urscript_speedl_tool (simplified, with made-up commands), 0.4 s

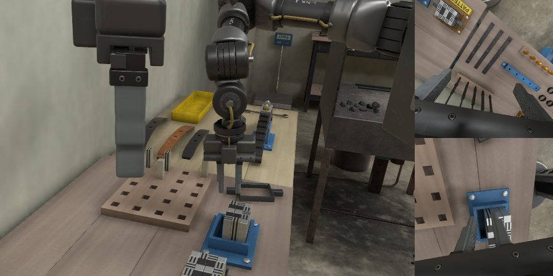R 83 427 793, 9 100 -2, 99 -9 -10, 26. L -59 131 333, 0 100 0, 16 0 -99, 110. Base. Camera 537, 3 36 93, 100 -8 0

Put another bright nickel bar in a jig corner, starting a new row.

right: speedl(in_tool([0.187, -0.058, -0.020, 0.06, 0.05, -1.19]), a=5)
right: rq_move(195)
left: speedl(in_tool([0.000, 0.000, 0.000, 0.00, 0.00, 0.00]), a=5)
left: rq_move(0)
set_base([0.000, 0.000, 0.000])
